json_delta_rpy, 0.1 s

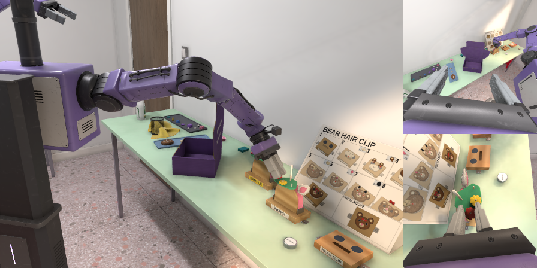R 195 -778 141, -31 -53 -79, -86 51 0, 24. L 437 110 637, 17 -87 -47, -98 -12 -15, 94. Base. Camera -848 -729 647, 92 20 -34, 21 -98 0

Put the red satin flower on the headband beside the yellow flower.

{"right": {"position": {"x": 0.0, "y": 0.4, "z": -1.2}}}
